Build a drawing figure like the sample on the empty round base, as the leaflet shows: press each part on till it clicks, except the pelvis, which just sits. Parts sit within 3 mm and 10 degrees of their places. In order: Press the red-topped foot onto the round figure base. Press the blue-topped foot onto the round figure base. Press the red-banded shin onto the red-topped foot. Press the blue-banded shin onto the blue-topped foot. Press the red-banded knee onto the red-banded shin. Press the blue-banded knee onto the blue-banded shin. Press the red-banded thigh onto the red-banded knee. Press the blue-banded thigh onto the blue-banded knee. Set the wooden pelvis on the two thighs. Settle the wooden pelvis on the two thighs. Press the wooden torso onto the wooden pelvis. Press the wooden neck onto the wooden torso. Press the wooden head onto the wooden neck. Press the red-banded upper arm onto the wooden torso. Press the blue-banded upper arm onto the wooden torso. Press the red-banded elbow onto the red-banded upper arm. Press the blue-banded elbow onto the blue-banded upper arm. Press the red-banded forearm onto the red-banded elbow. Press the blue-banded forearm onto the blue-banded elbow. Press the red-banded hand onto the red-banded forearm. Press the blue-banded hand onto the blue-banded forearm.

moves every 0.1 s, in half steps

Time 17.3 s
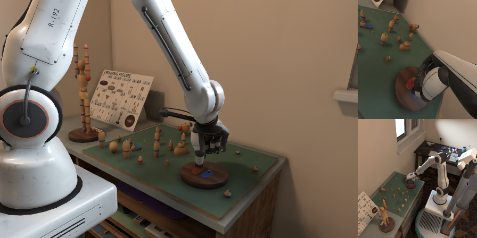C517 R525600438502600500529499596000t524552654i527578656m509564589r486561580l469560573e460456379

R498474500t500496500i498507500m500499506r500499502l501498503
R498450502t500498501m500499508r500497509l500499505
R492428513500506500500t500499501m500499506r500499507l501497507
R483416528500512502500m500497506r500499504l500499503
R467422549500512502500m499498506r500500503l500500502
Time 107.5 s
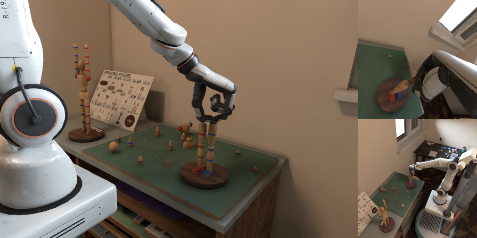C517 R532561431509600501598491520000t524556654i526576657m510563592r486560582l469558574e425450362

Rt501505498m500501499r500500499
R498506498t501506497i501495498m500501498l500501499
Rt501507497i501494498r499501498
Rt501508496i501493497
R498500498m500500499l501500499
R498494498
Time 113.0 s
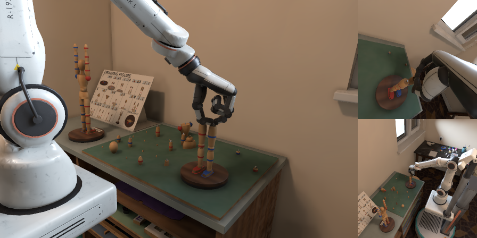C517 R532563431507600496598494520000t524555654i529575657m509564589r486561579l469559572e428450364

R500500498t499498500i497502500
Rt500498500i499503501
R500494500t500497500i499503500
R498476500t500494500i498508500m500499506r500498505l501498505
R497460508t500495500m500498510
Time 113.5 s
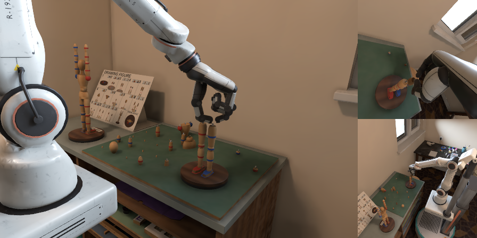C517 R532560431507600495598494520002t524550654i526582657m509563593r486560582l469557575e427450363

R492470537502496502500t500498500i499504500m500497507r500496506l501497505
R486492569502492502500m500498506r500498507l501499506
R481514586500490502500m500499505r500499506
R480526594502490502500m500500503r500500506l501500505
R480532594504490503500m500501503r500500503
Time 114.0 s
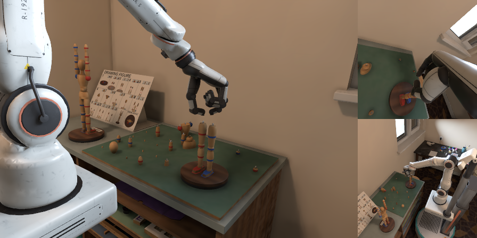C517 R528561452505600496596496528002t524549654i525585657m509560602r486557592l470556583e433450370

R478534594504488503500m500501503r500500502
R478532594504490503500r500500501l500500501
R478532594506490503500
R478532594506490503500
R480532592504490503500
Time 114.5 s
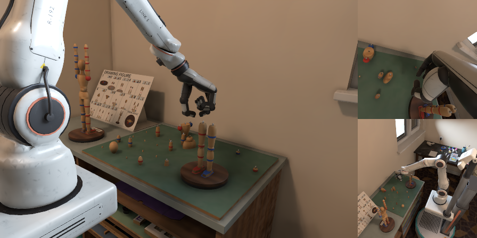C517 R522571478503600498593498537003t524549654i525585657m509561605r486557593l469555585e443453386

R480538592504490503500
R482544584506490503500
R485558562506490503500
R491568539504490503500
R495562517
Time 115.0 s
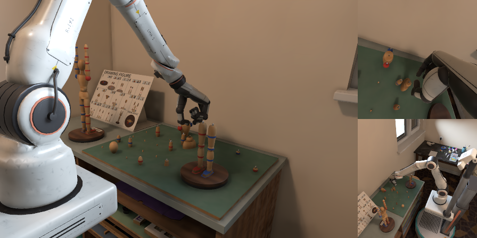C517 R518587496500600499589500545003t524549654i525585657m509561605r486557593l470555585e450460403

R499544504504498501500
R500520498
R503506496
hold
hold
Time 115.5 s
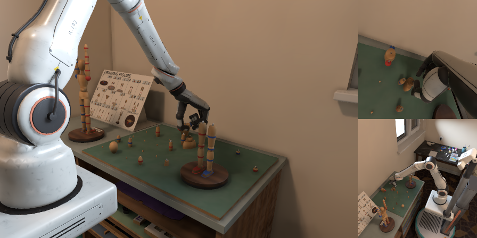C517 R518591497500600500589500545003t524549654i525585657m509561605r486557593l470555585e452462406

hold
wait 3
R499496496
hold
R500498498
hold
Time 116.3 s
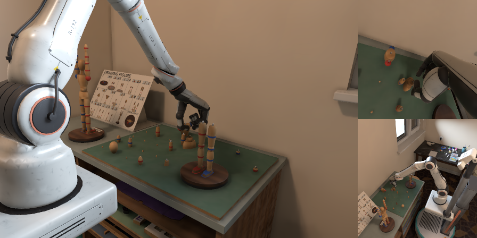C517 R518591496500600500589500545003t524549654i525585657m509561605r486557593l470555585e452462406

R500508498
R499524496
R499532496
R498530498
R500520498
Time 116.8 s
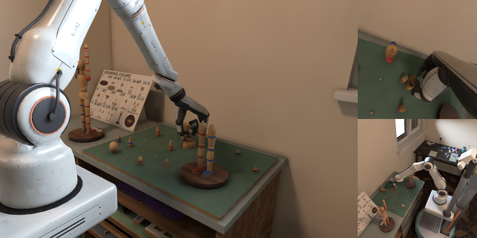C517 R518598496500600500589500545003t524549654i525585657m509561605r486557593l470555585e454464409

hold
R500498498
hold
Rt501505501i501494500
hold
Rt500504500i500494500
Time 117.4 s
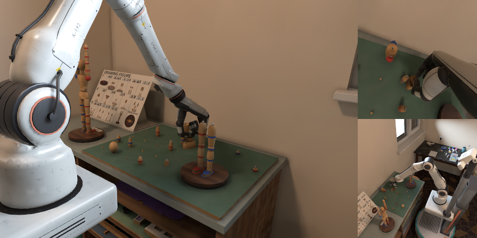C517 R518598496500600500589500545000t524552655i526582657m509561605r486557593l470555585e454464409

Rt500504500i501494500
Ri501494500
Rt500499499i500499499
R500496498t500501498i500498498m499501499r500500499l501500499
R500490498t500503497i500497497m500500497r500501497l501501497
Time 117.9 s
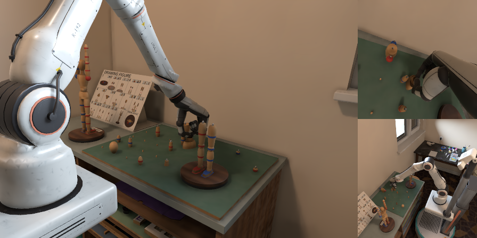C517 R518598496500600500589500545000t524554654i526576657m509562605r486557593l470555584e454464409

R500482498t500503499m500500496r500500496l501500496
R500474498t501504499i501496498m500500495r500500496l500500496
R498468498i501495498m500500495r500500496l500500496
R498468498t501503499i501497499m500500496r500500496
R498476498m500500496r500501496l501501497
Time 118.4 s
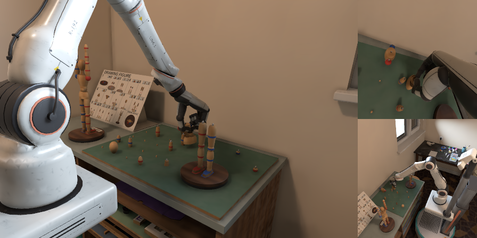C517 R518592496500600501589500545000t525555655i527575657m509562598r486557587l470556579e452462406

Rt500503498m500500496r500501497l501501497
Rt500504498i500497498m500501497r500501497l500501498
hold
R500498498m500501499r499502498l500501499
R501486496502504500500
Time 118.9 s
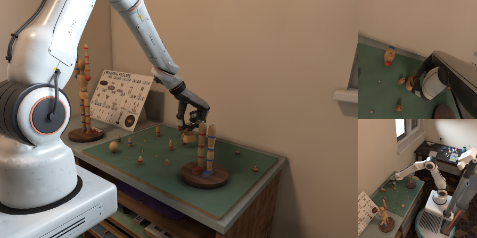C517 R518590496500600500589500545000t524555654i526576657m509563593r486559583l469558575e452462405

R501466492502510500500
R504452478500518500500
R505446458500526500500i501496498
R507448444500532500500t501505498i501495498m500500498r500501499l500500499
R510448439500536500500i501494497r500501498l500501498
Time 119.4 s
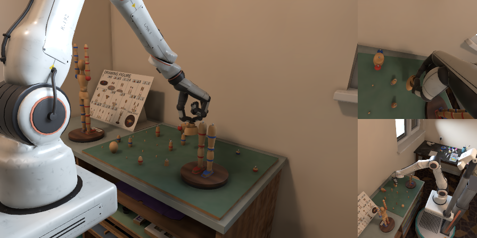C517 R519578488500600502596499527000t524555655i527576657m509563592r486560582l469558575e447457398

R511454435498534500500t501506497m500501497
R509456435498534500500t501507497i501493496r500501498
R509454435498534502500t501508496
R509454435498536502500
R511454435498536500500
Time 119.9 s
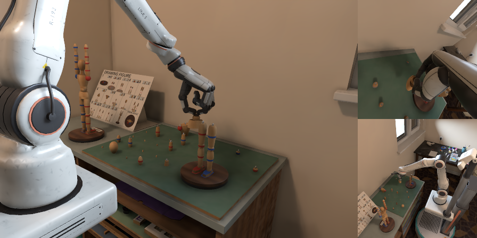C517 R522566471501600503600500494000t524555655i526575657m509564590r486561580l469559573e442453387

R511454435498534500500
R509454435498534502500
R509456435498534502500
R511456435498536500500
R511454435496536499500
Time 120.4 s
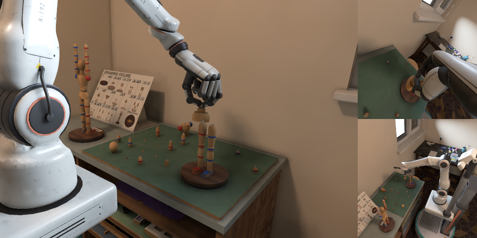C517 R524554453502600504592500461000t524555655i526575657m509564590r486561580l469559573e438451379

R511452435496536499500
R511454435498534500500
R511464437498534502500
R510478439498534502500
R508500455496526499500
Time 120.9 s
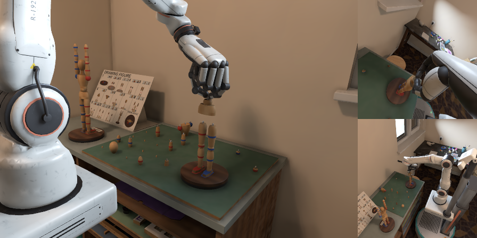C517 R526544436502600503575500434000t524555655i526575657m509564590r486561580l469559573e436450374

R504522476496514499500
R501528494
Rt501507497m500500499
hold
Rt501505498i501495497l500500499
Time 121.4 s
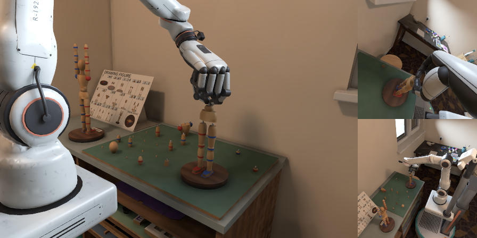C517 R527548433503600501571499429000t524555655i526575657m509564589r486561580l469559573e437450376

Rt501504498i501497498m500500501l501500500
R500500500500498500500m500499502r500500501l501499501
R500504502502494498500m500499503r500499502l501499502
R500504502502494498500
R498504500500496498500i500496498
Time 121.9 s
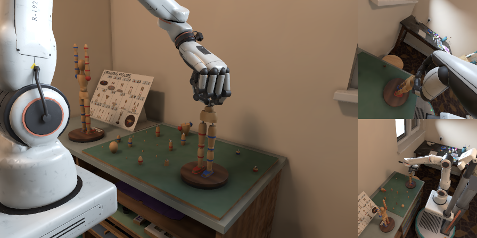C517 R527548434503600502573499432000t524555655i527576657m509563591r486560581l469558574e437450375

R500504500
R500506498m500500499r499501499
R500506498
R500508498m500500501r499500500
hold
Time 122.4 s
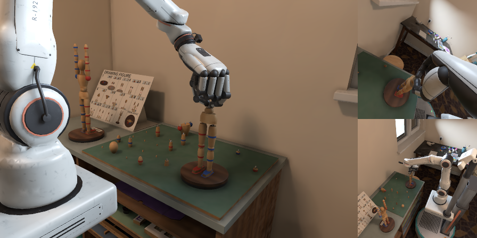C517 R527550434504600502574498432000t524555655i526575657m509563591r485560581l469558574e437450375

R498506498t501505498m499500500
Ri501495498m500501498r500501499l500501499
Rt501507497i501494497r500501498
hold
R500506498t501508496i501493496m500500499l501500499
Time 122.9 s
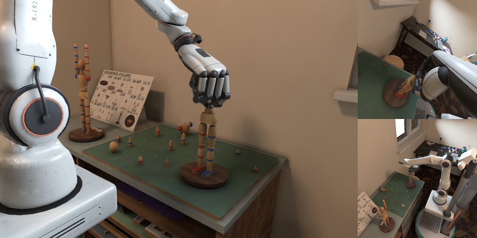C517 R527550434504600502574498432000t524554655i526575657m510564590r485561580l468559573e437450375

R500510498
R500510498i501493497
Ri501494497r500501499
hold
hold
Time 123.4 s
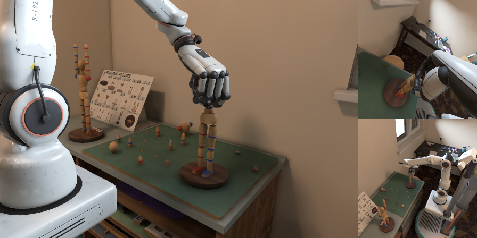C517 R527551434504600502574498432000t524554655i527575656m509564589r485561579l469559572e437450376

R501514496
R501516496
R501516496
hold
hold
R501510496t501505499i501497499
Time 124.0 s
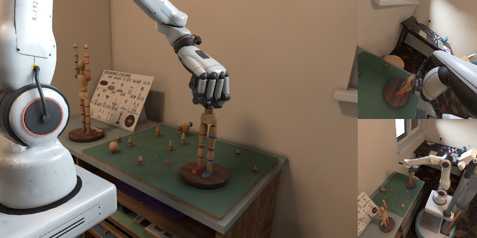C517 R527551434504600502574498432000t524554654i527575656m509564589r486561579l469559572e437450376

R501506496t500500501i500499500
R501504496t500499500i500501500
R501502496t500498500i500502500
R501500496t500497500i500503500
R500496498t500501500i500501500
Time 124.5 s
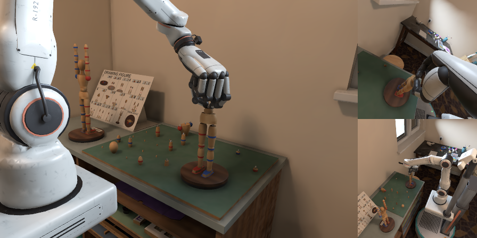C517 R527551434504600502574498432000t524551654i527577656m509564589r486561579l469559572e437450376

R500478500500498500500t500495500i499507500m500500502r500499501l500499501
R499460504500494500500t500489501i498513501m500499508r500496504l501498505
R497462518500482500500t499484501i497518501m500499508r500498505l501498504
R494478534500470500500t498484504i497517501m499500509r500498509l501498507
R493496541500464500500t499491501m499499508
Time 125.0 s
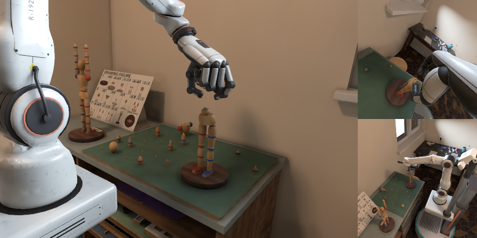C517 R526544439504600502584498446026t523533657i524598657m509563600r486558588l469556579e435450373

R492508545500462500500t500497499m500499507r500500504l500500504
R492514547502462500500r500500503l501500502
R494514546502464500500r500500503l501500502
R492514545502464500500r500500503l501500502
R492514545502464500500r500500502l500500502
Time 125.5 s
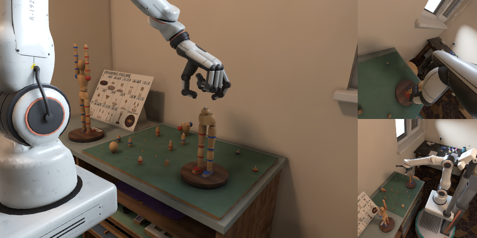C517 R525548453502600502598499478027t523533655i523600657m509562605r486558593l470556583e435450373

R492514545502462500500
R494514546502462500500
R492514545502464500500
R492512545504464501500
R492512545504462499500
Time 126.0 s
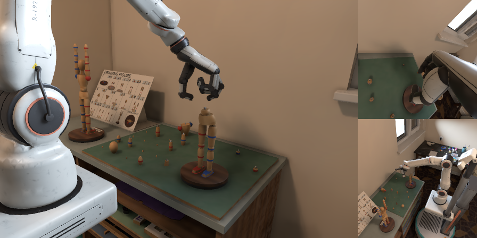C517 R523552466501600502599499513027t523533655i523600657m509562605r486557593l469556584e436450375

R494514546502462498500
R494514546502464500500
R494512546502464500500
R492512545504464501500
R492514545504464501500
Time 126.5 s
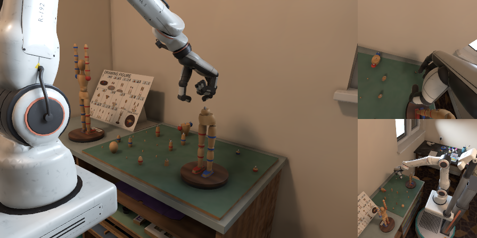C517 R521556479500600502588499547027t523533655i523600657m509562605r486557593l469556584e439451379

R494512546502464500500
R494512546502464500500
R494514546504462501500
R495514544504464501500
R494512546502464500500
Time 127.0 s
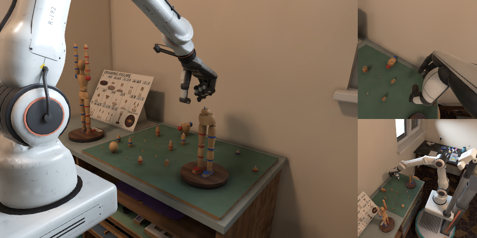C517 R519560492500600501566499575027t523533655i523600657m509562605r486557593l469556584e445453386

R492512547502464500500
R492514545504464501500
R492514545504464501500
R494512546504464501500
R494512546502464502500
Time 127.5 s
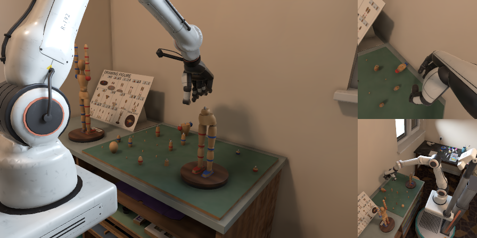C517 R518564505500600500536500593027t523533655i523600657m509562605r486557593l469556584e452458396

R494514546502464502500
R492514545504464501500
R492512545504464501500
R492512545502464502500
R494516546502464502500
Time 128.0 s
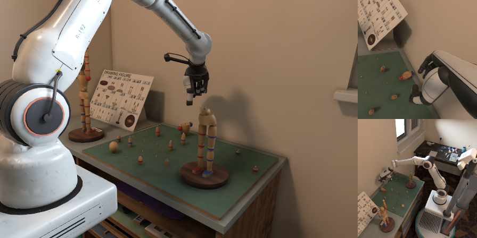C517 R516568518500600500502500600027t523533655i523600657m509562605r486557593l469556584e461466407

R495518544504464503500
R493522541504462503500
R494528537502464500500
R496534534502464500500
R495536530502464500500
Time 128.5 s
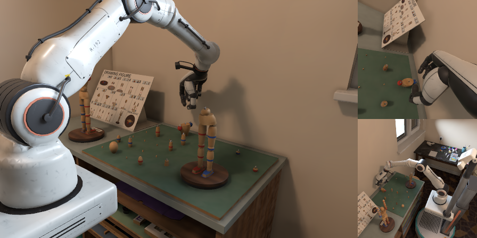C517 R515576530500600500466500594027t523533655i523600657m509562605r486557593l469556584e470480420

R496540524502464502500
R497544518502464502500
R500548512502464500500
R499548508500468500500
R499544504500478500500
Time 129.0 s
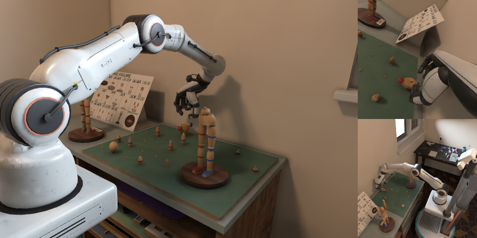C517 R514588534501600500438500578027t523533655i523600657m509562605r486557593l469556584e478499430

R500538500500490500500
R498522498502496502500
R498506498
R500498498500500500500
hold
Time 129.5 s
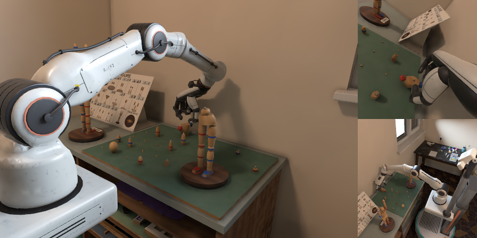C517 R514592534500600501435499576027t523533655i523600657m509562605r486557593l469556584e479504432

hold
R501514494500502500500
R502530490
R501534492
R501524496
